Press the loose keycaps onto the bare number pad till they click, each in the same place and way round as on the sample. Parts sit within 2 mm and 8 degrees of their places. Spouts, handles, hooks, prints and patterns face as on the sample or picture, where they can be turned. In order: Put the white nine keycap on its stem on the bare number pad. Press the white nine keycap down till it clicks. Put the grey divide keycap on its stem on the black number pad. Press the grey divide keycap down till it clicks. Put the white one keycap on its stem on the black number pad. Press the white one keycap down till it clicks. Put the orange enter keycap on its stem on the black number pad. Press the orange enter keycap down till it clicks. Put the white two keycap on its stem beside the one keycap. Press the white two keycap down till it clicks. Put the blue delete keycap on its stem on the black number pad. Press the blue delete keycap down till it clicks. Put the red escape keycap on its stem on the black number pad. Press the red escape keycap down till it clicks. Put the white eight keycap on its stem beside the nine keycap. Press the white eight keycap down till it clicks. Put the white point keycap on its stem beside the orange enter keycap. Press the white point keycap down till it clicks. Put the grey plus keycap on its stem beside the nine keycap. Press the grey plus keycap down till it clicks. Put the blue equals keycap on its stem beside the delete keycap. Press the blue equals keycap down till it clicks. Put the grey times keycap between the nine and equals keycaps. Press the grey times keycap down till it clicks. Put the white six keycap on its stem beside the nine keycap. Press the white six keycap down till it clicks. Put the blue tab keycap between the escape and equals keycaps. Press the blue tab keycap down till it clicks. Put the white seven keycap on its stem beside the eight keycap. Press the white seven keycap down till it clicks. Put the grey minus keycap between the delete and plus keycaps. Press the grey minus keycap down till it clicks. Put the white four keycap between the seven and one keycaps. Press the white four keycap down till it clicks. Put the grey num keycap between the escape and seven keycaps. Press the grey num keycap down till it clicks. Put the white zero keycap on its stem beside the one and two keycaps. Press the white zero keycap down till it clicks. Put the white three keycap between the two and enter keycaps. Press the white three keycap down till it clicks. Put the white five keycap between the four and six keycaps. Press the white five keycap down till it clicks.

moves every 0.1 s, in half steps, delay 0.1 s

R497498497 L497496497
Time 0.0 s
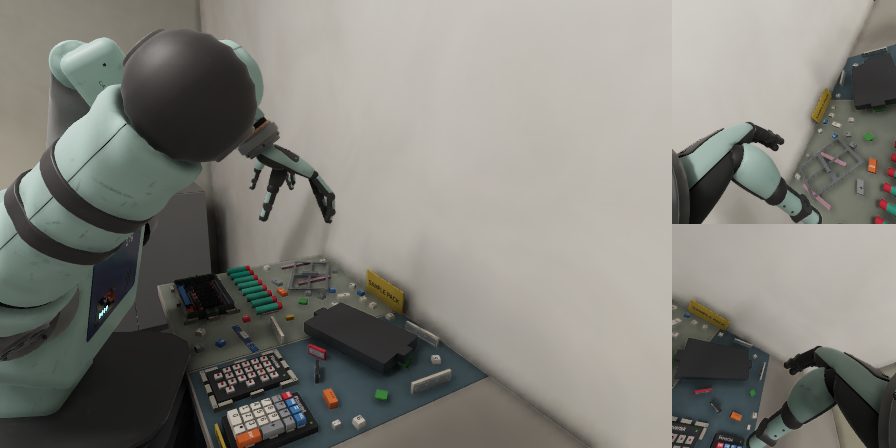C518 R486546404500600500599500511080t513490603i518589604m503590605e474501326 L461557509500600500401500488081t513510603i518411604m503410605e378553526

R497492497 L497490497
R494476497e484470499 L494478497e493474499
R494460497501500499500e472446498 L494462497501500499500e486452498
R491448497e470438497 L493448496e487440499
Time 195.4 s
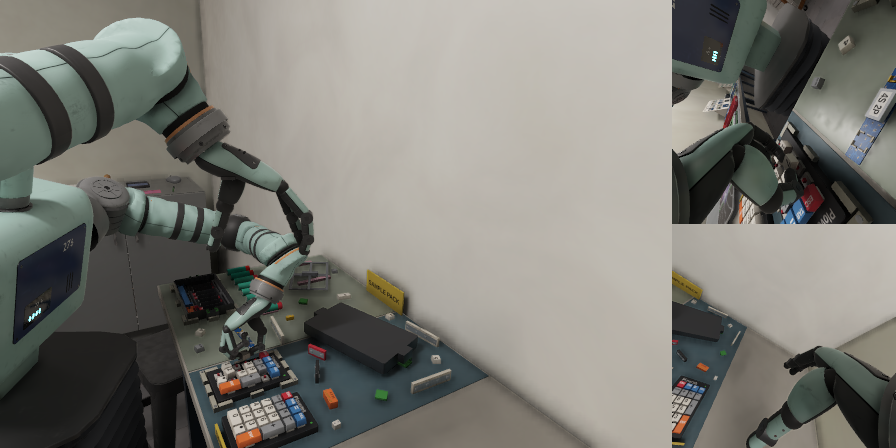C518 R480540356500600500600500508080t513490603i518589604m503590605e429518288 L462617409515595474587499549006t516474590i515450592m506463554e440583491

L497496500494504497500
L499498499491506495500
L499498499489506495500
L500500497487508493500
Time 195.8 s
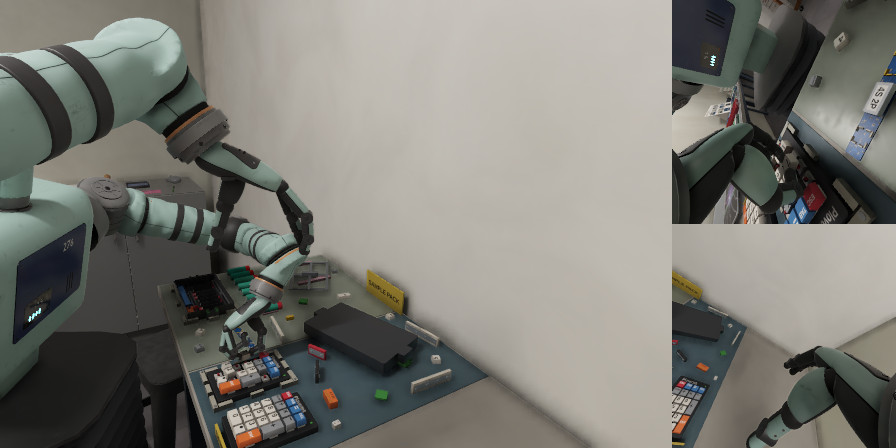C518 R480540356500600500600500508080t513490603i518589604m503590605e429518288 L462617409517593469589500546006t516474590i515450592m506463554e439584492

L500500497486510492500
L500498497487510493500
L500498497487508493500
L499498499490506496500
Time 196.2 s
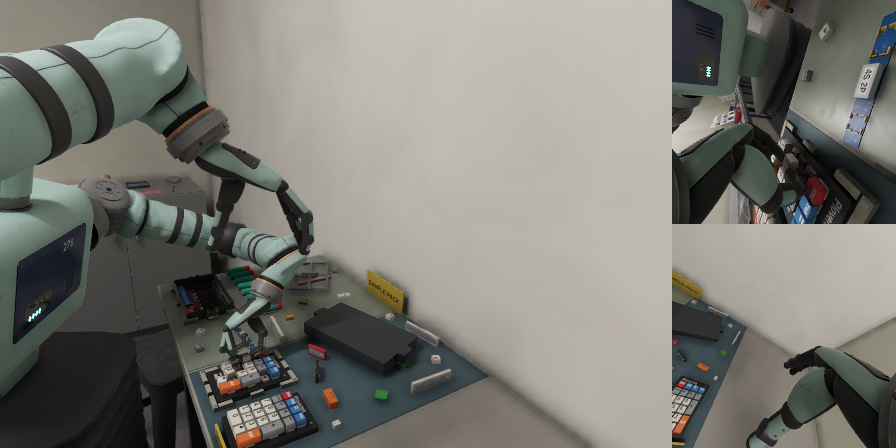C518 R480540356500600500600500508080t513490603i518589604m503590605e429518288 L462617408519588457592499539006t516474590i515450592m506463554e436589492

L499498499494504497500
hold
hold
Lt499496499
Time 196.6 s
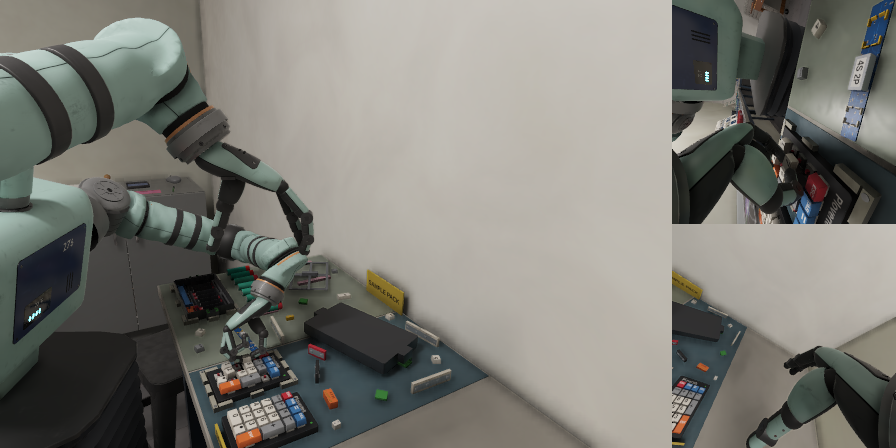C518 R480540356500600500600500508080t513490603i518589604m503590605e429518288 L463617407519587454593499538006t516474590i515450592m506463554e436590492

hold
hold
L496500502500504500500
L496502502500508500500
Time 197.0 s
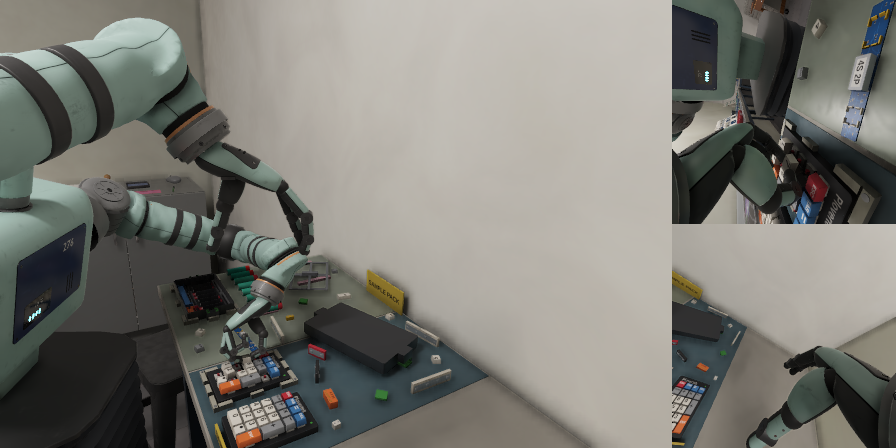C518 R480540356500600500600500508080t513490603i518589604m503590605e429518288 L462617407519587454593499538005t515474590i515450592m506463554e436590492

L496502502
L497504500500502500500
L497506500
hold
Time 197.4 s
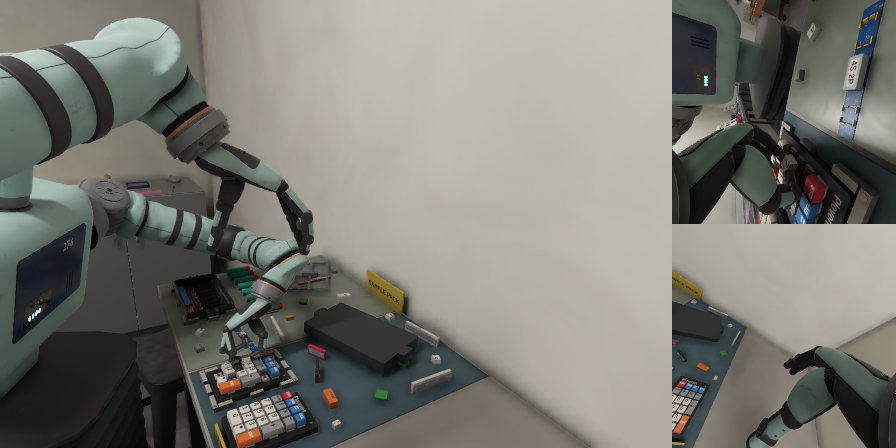C518 R480540356500600500600500508080t513490603i518589604m503590605e429518288 L462618408518587453594499534006t513474590i515450592m506463554e436590492

hold
hold
L497498500
hold
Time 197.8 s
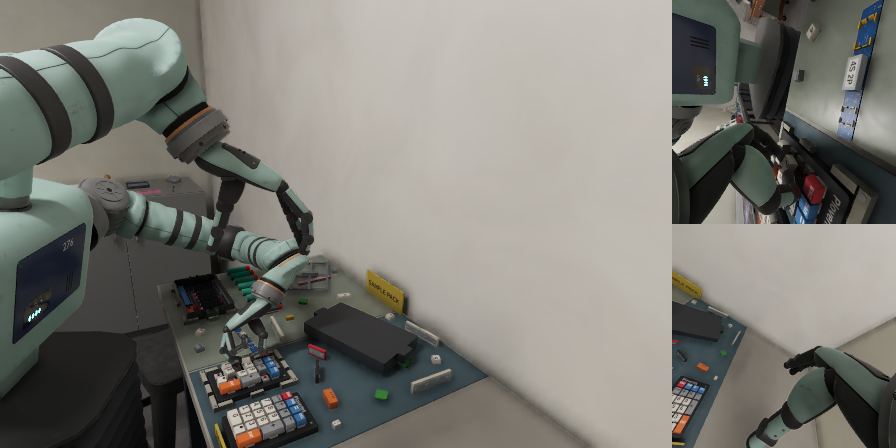C518 R480540356500600500600500508080t513490603i518589604m503590605e429518288 L462618408518587453594499534006t513474590i515450592m506463554e436590492

hold
hold
L497498500t503497499
hold
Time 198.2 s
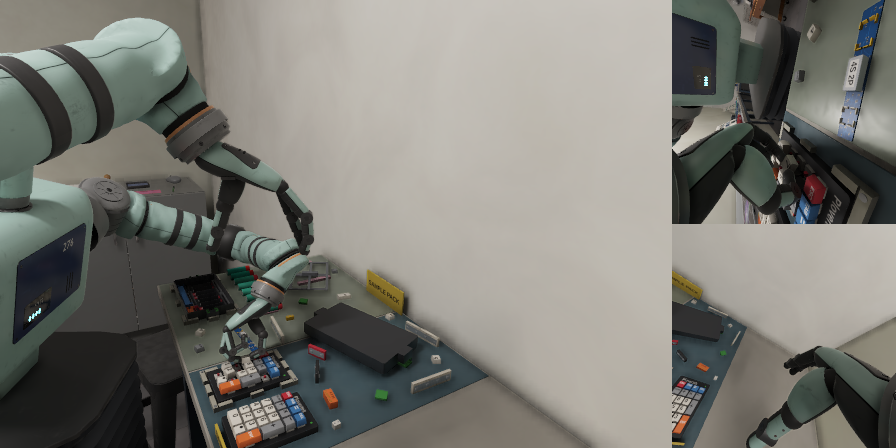C518 R480540356500600500600500508080t513490603i518589604m503590605e429518288 L462618408517587453594500534006t514474590i515450592m506463554e436590492

hold
L499498501
Lt501498499i500503499
L497502500503500500500t500499500i500501500
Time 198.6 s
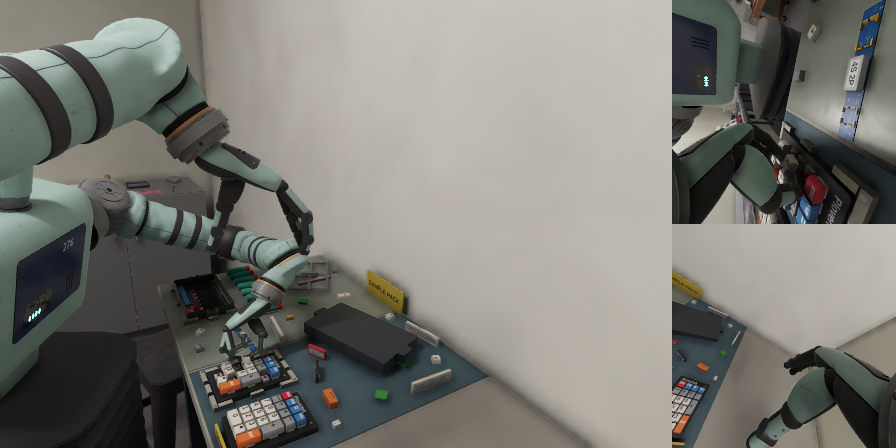C518 R480540356500600500600500508080t513490603i518589604m503590605e429518288 L462617408517587453594500534006t515474590i515450592m506463554e436590492

L499506499504500501500t500501500i500499500
L499506499t500502500i500499500
Lt500503500i500498500
Lt500503500i500497500
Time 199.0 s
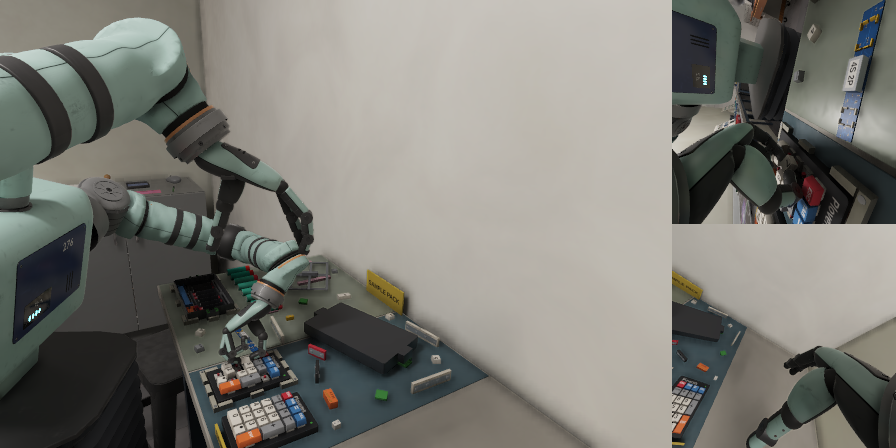C518 R480540356500600500600500508080t513490603i518589604m503590605e429518288 L462618408517588455594500534008t514476590i515449591m506463554e437590491

Lt499507502i499490500m500500502
L499496499499500499500t499509502i499489500m500501505
L500492500496500499500t499509502i499490500m500501506
L500486500t499507501i499493500m500500505
L497480500i499498500m500500504
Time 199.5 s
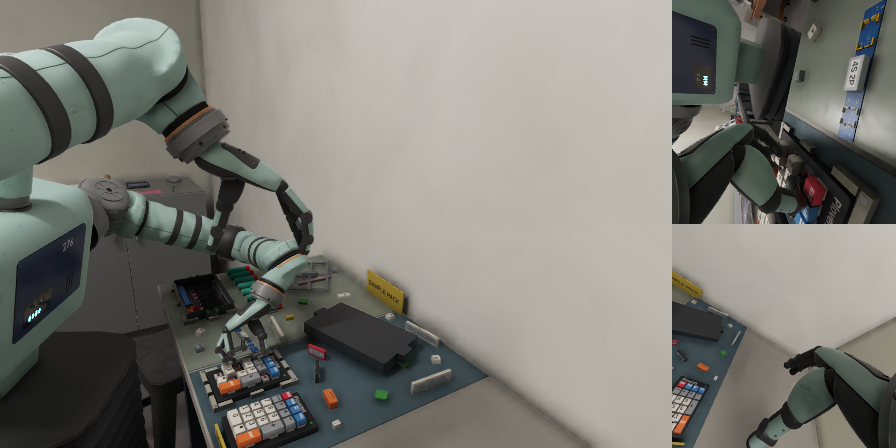C518 R480540356500600500600500508080t513490603i518589604m503590605e429518288 L462618408517587454594500534019t514483591i514440591m506464558e436590492

L497476500503500500500t500498499i500502500
L499476501507500501500t500495499
L497484503510500504500i500503500
L499490504516500507500
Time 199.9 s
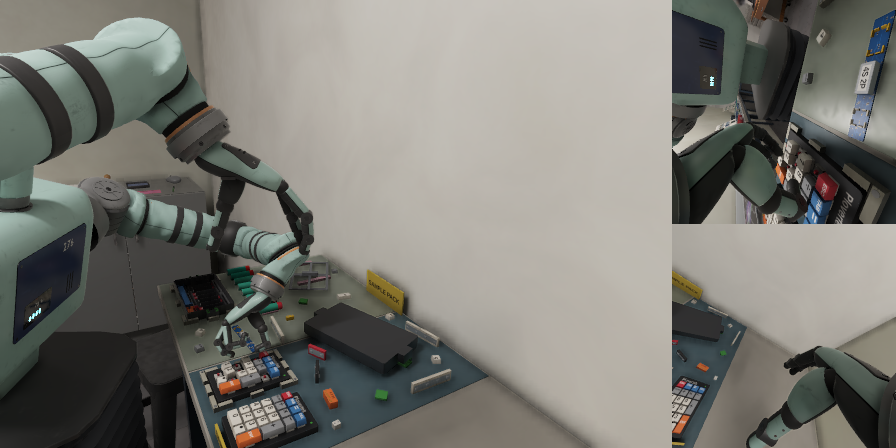C518 R480540356500600500600500508080t513490603i518589604m503590605e429518288 L462614408517588456594499534020t513484591i514439591m506464562e438586492

L499494504523500508500t501499500
L497496506524500509500
L497496506524500509500
L499494504524500509500
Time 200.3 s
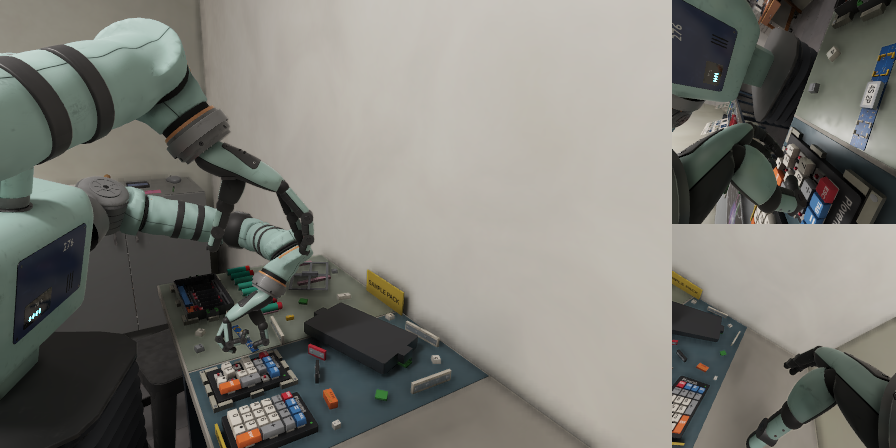C518 R480540356500600500600500508080t513490603i518589604m503590605e429518288 L462613409511595470594500534017t514481590i514440591m506464562e442580489

L499494504521500506500
L497496503516500504500
L497498503509500503500
hold
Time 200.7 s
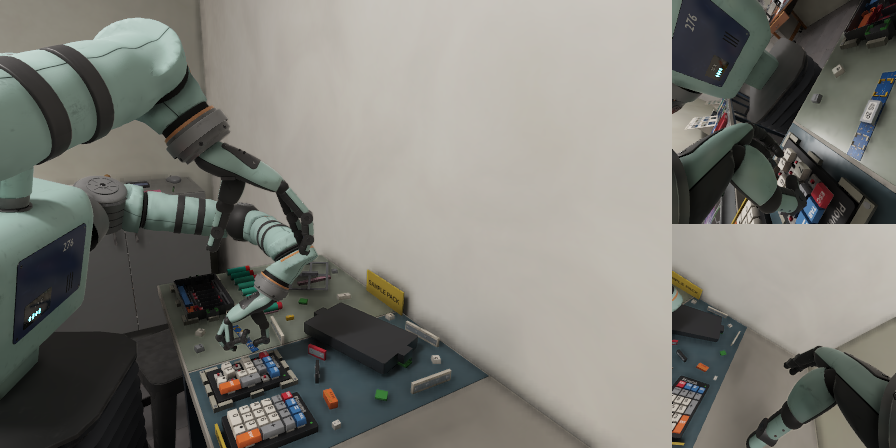C518 R480540356500600500600500508080t513490603i518589604m503590605e429518288 L462613410505599486594500534017t514481590i514440591m506464562e446573484

hold
L497496500500500500500i500499500
L500498500503500500500
L501498501506498500500
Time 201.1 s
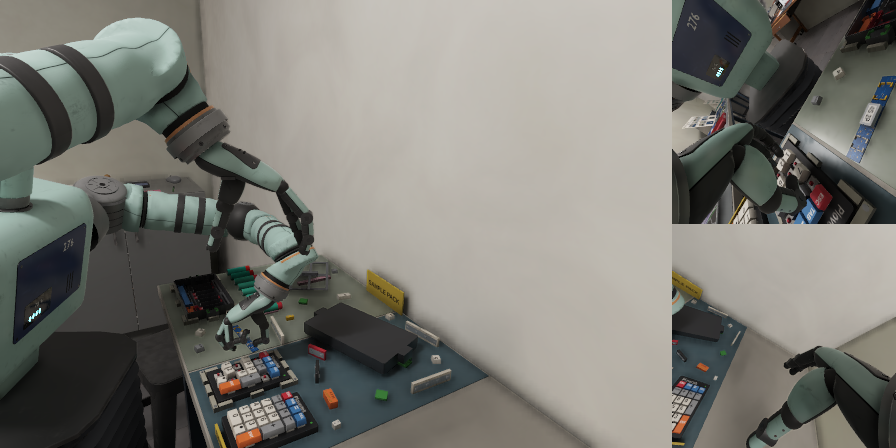C518 R480540356500600500600500508080t513490603i518589604m503590605e429518288 L462613411505599488594500534017t514481590i514440591m506464562e446573484

L506500503510494501500
L510504504517492502500
L513506504524490504500
L514508505527488506500
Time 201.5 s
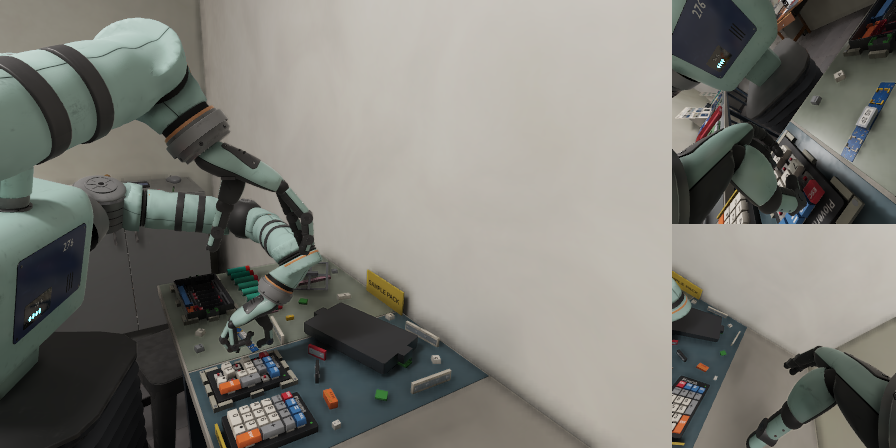C518 R480540356500600500600500508080t513490603i518589604m503590605e429518288 L464614411503600501592497539017t514481590i514439591m506464562e448569480

L513508504524490504500
L510508504518492501500
L506504503510494501500
L500500503506498500500
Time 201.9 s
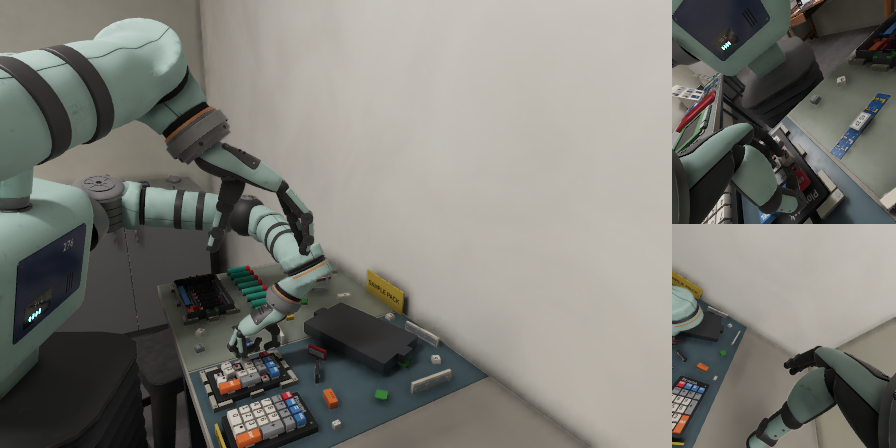C518 R480540356500600500600500508080t513490603i518589604m503590605e429518288 L467616412500599515589494544017t514481590i514439591m506464562e450567475

L497504503503500497500
L497508500501502496500
L497504500500504497500
L499500499501508499500i500500501
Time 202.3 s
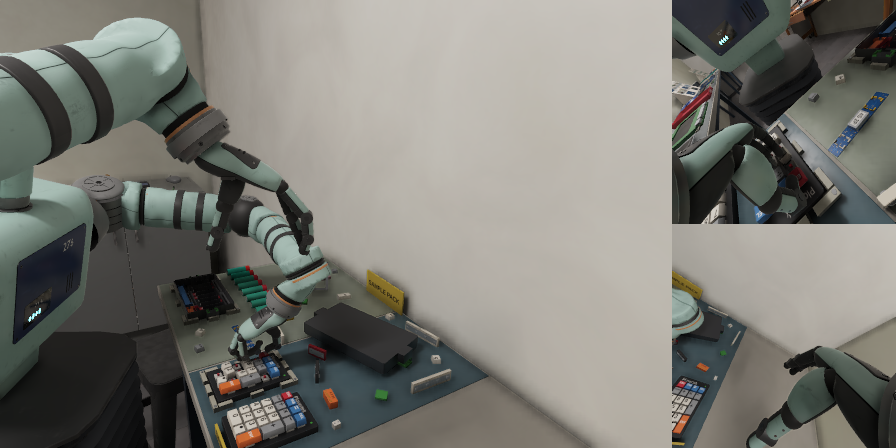C518 R480540356500600500600500508080t513490603i518589604m503590605e429518288 L467618413502599516590491543017t514481590i514440591m506464562e450567474

L499500499500512500500
L499500499500514500500
L500500500500512500500
L499500501499508499500
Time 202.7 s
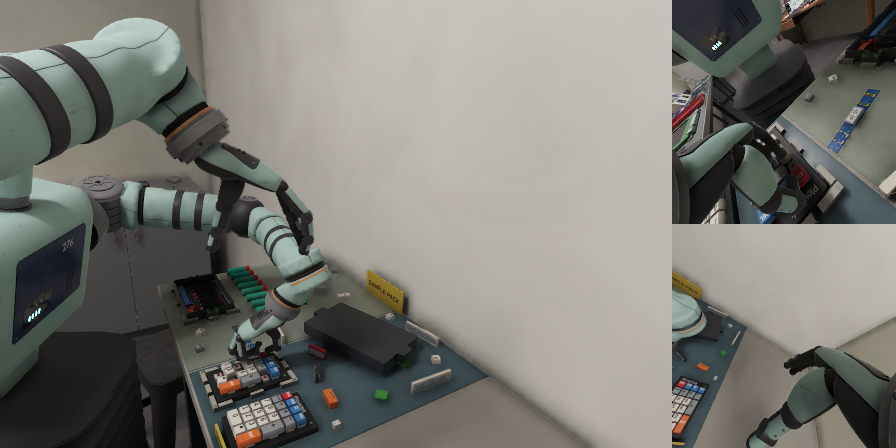C518 R480540356500600500600500508080t513490603i518589604m503590605e429518288 L467618412503599516593491535017t514481590i514440591m506464562e451567472

L499502501i499498501
L499506501501502499500i499498502
L499512501
L500518503
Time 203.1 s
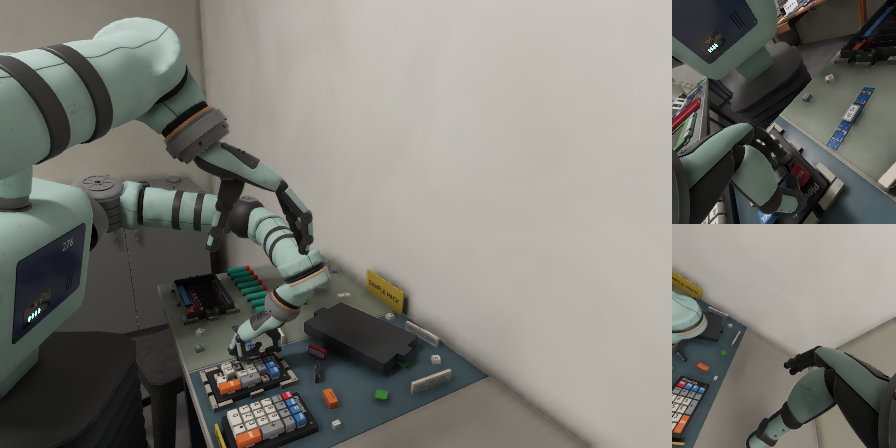C518 R480540356500600500600500508080t513490603i518589604m503590605e429518288 L467618412504599516594491533016t514481590i514441590m506464562e451567471

L502520504501500496500i499497503
L504524504i498496504
L506524505i498495505
L506524505i497494507
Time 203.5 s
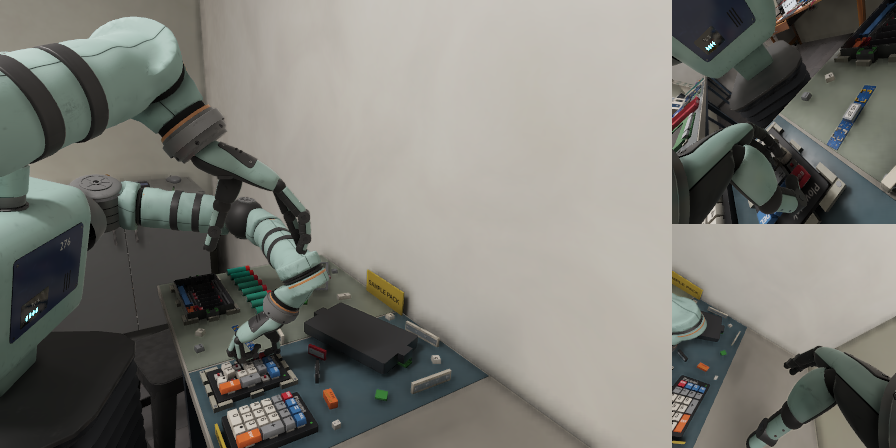C518 R480540356500600500600500508080t513490603i518589604m503590605e429518288 L466619412504599516594491532016t514481590i515442588m506464562e451568471

Li497493507
Lt499501501i497493508
Li497492509
hold
L506522505t500498501i498496507
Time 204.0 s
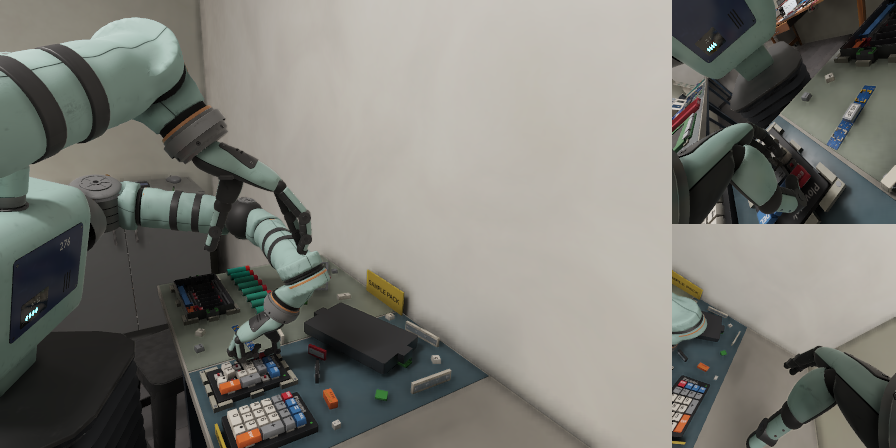C518 R480540356500600500600500508080t513490603i518589604m503590605e429519288 L466619412504599516594491532016t514481590i515442589m506464562e451568471

L506512505t500498499i499498503
L506496505t500491497i500505500m500500499
L503472506t501484494i502513496m500500497
L500448506501498496500t502480492i503519491
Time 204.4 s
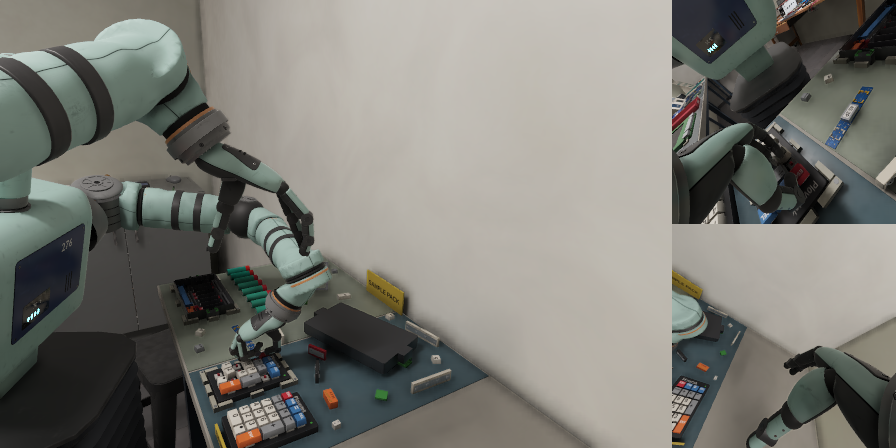C518 R481540356500600500600500508080t513490603i518589604m503590605e429519289 L468618412504599517594491532010t514476589i514444590m506464562e451567471

L499448518498492496500t502485494i503514493m500500497
L505464538496486499500t499510504i497491505m500500503
L516482562493476499500i496489506
L526494583490468499500
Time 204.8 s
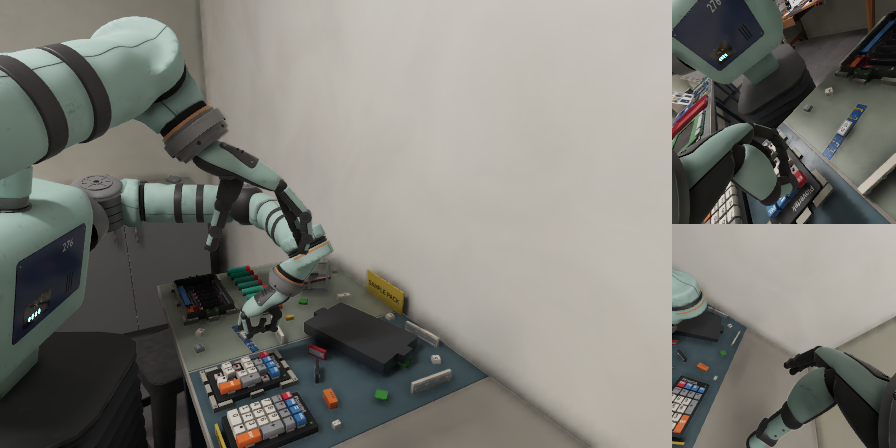C518 R480540356500600500600500508080t513490603i518589604m503590605e429518288 L469609418505599515591489540000t515468587i519451588m506464561e450561477

L530498597489464497500t500506502
L530498602490460496500i499499501
L528498601490460493500
L528498601490460493500
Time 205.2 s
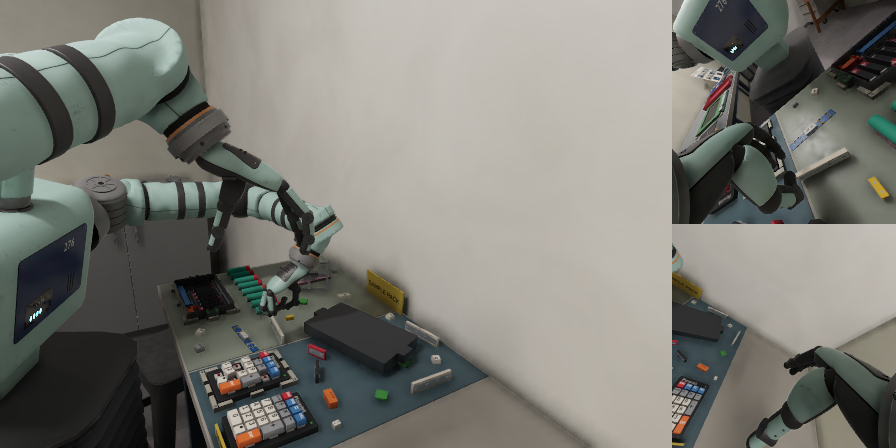C518 R480540356500600500600500508080t513490603i518589604m503590605e429518288 L476608439504600508575492566010t514477590i515444592m506464563e442562496

L528498601490460493500
L530498600491462492500
L530498600494462492500
L530500600494460492500
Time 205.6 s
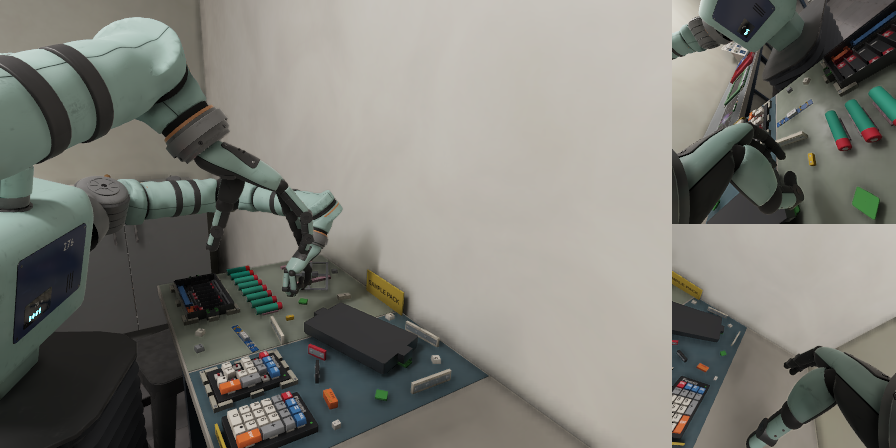C518 R480540356500600500600500508080t513490603i518589604m503590605e429518288 L483608461508600502551494586011t514477590i515444592m506464563e431563510

L528498598493460490500
L528498598494460489500
L528498598497460489500e472496521
L527498597497460489500e476496516
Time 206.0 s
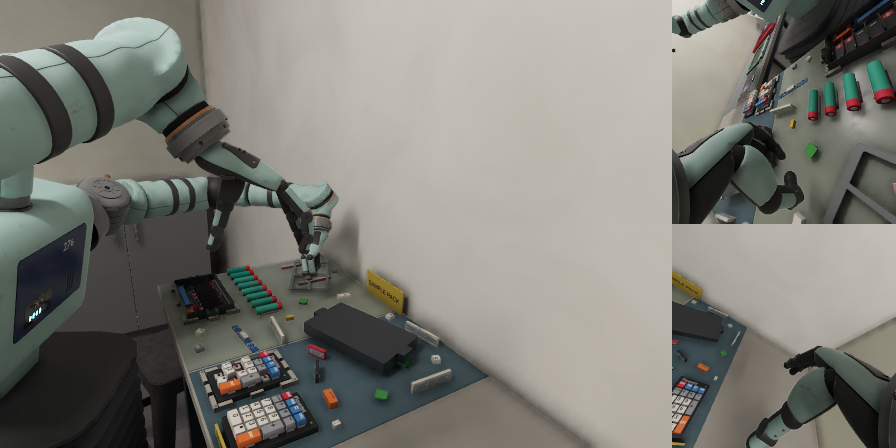C518 R480540357500600500600500508080t513490603i518589604m503590605e429518288 L492609487516599500518497598011t514477590i515444592m506464563e420563519

L528498595498460487500e483500512
L530498597498460487500
L528498595498462487500
L527502591501462487500
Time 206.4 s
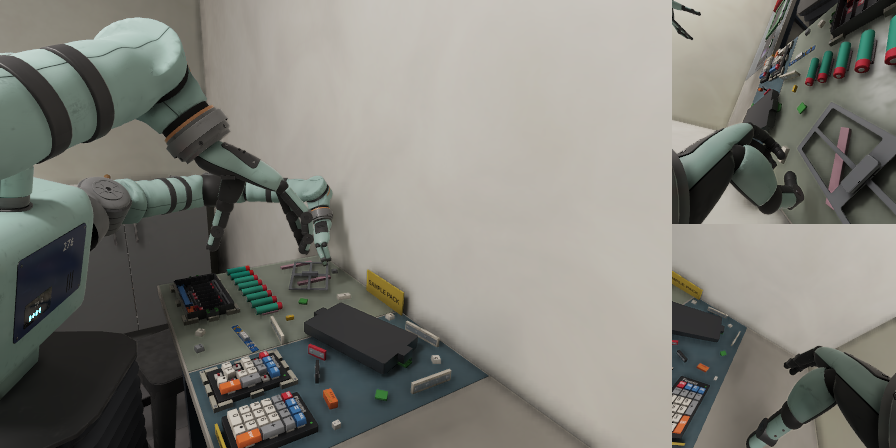C518 R480540357500600500600500508080t513490603i518589604m503590605e429518288 L498609506523597503491499600011t514477590i515444592m506464563e416563521

L523516577503468489500
L517532558501474490500
L511542532501484496500
L505546513501492499500
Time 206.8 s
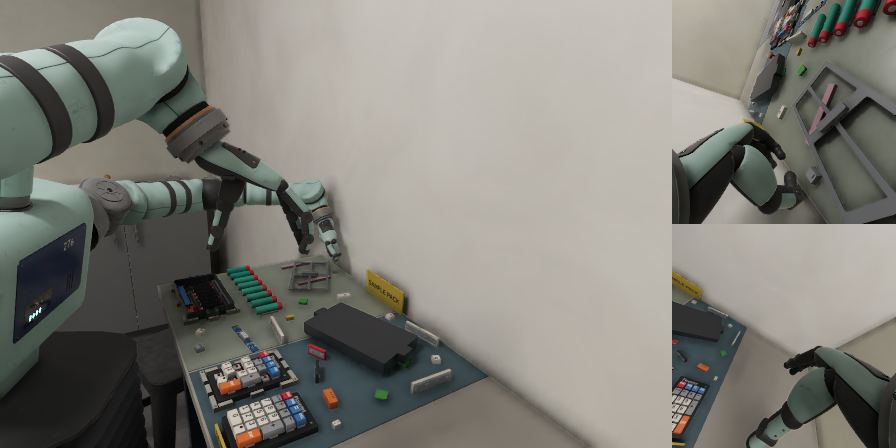C518 R480540357500600500600500508080t513490603i518589604m503590605e429518288 L503614523529595509468500595011t514477590i515444592m506464563e416566521

L501540501
L499528499
L497516497
L497506497
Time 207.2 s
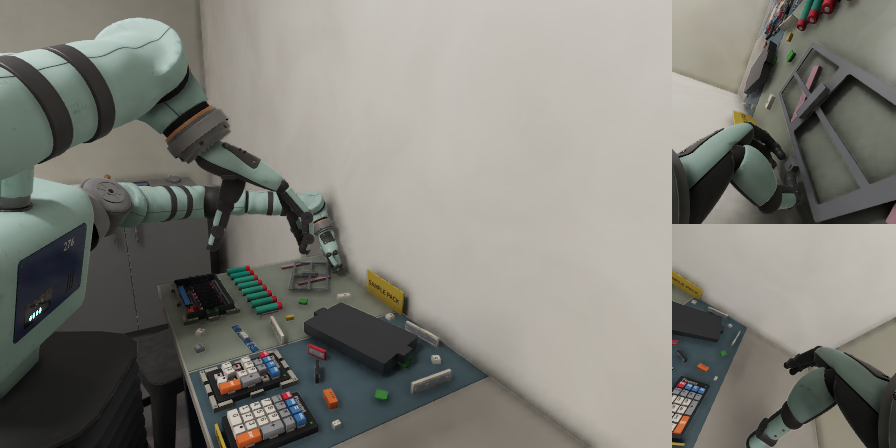C518 R480540357500600500600500508080t513490603i518589604m503590605e429518288 L504623524529595510466500594011t514477590i515444592m506464563e417571520

hold
hold
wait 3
L498496496
hold
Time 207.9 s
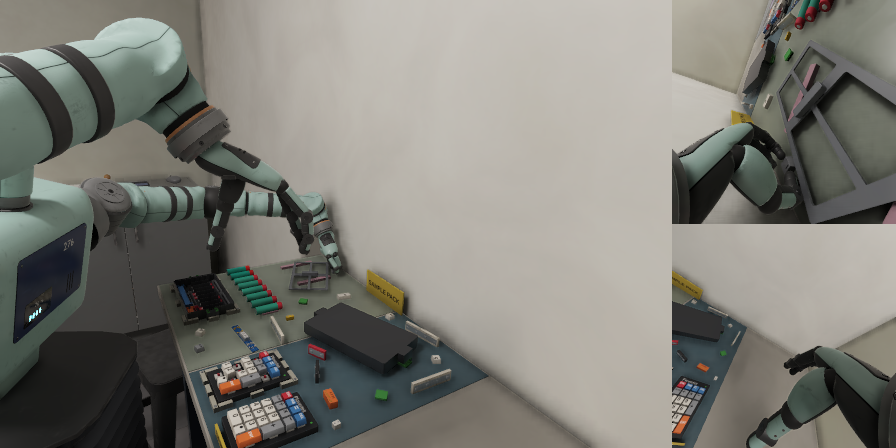C518 R480540357500600500600500508080t513490603i518589604m503590605e429518288 L504623524529595510466500594011t514477590i515444592m506464563e417571519

hold
L497496497
hold
Lt500497500i500503500
L497496497500506500500t500495500i500505500
L498496496500510500500i500505500
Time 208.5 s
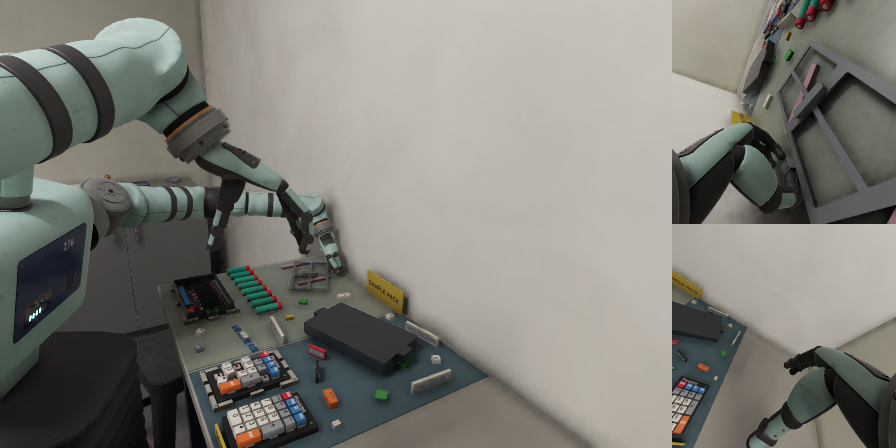C518 R480540357500600500600500508080t513490603i518589604m503590605e429518288 L504623523529595510467500594009t514476590i515446592m506464563e417571519

Li501505500
Lt500503500i500502499
Lt500501499i500503498m500500499
Lt501498498m500500497
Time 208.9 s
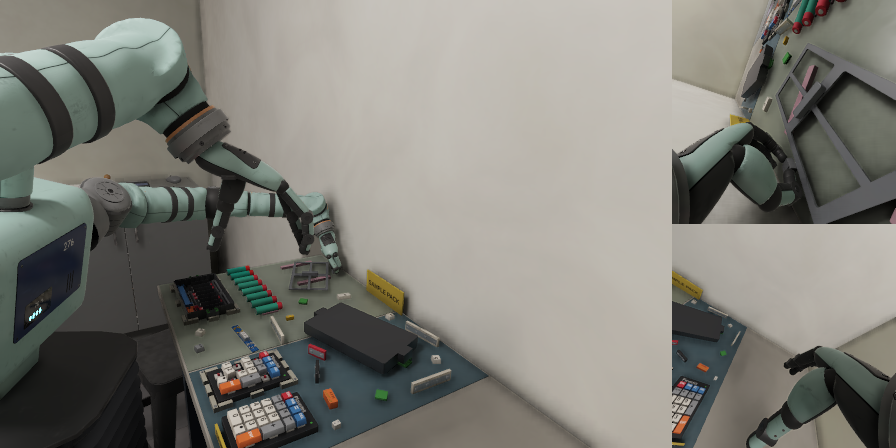C518 R480540357500600500600500508080t513490603i518589604m503590605e429518288 L504623523529595509471500596006t514475591i515449592m506464563e419572518

hold
Lt501496499i501503499m500500497
Lm500500497
hold
